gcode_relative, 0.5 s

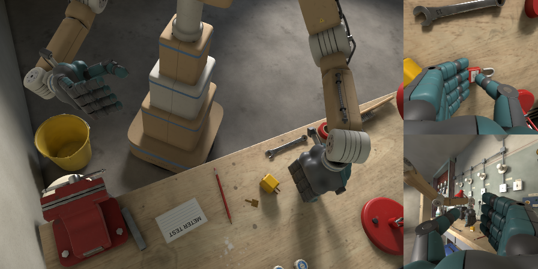R 523 -19 1117, -4 90 44, 100 4 0, 50, tips 0 -40 180, 43 36 184, 14 36 184, -14 36 184, -43 36 184. L 478 598 935, -11 16 -98, -58 79 20, 13, tips 0 24 180, 43 -15 183, 14 -15 183, -14 -15 183, -43 -15 183. Camera 916 290 1707, -51 -7 -86, -34 93 13

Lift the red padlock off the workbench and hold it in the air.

T1 G91 G1 X0.3 Y0.2 Z-0.1 A0.0 B0.0 C0.0 S50.4
T2 G91 G1 X8.4 Y-12.2 Z25.5 A4.5 B2.6 C-0.4 S0.0
T2 M100 (thumb) 0.0 -8.1 -5.1
T2 M100 (index) 0.0 4.1 -2.1
T2 M100 (middle) 0.0 2.7 -0.9
T2 M100 (ring) 0.0 2.7 -0.9
T2 M100 (little) 0.0 4.1 -2.1
